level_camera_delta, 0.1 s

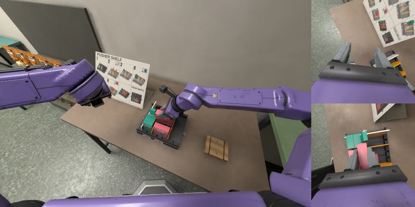R 31 452 318, -46 84 27, 40 -8 91, 27. L -229 329 302, -30 82 49, 85 0 52, 70. Base. Head -2 50. Camera 623, 0 77 64, 100 0 0

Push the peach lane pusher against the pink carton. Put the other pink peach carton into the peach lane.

R503518501500500505473 L500500500
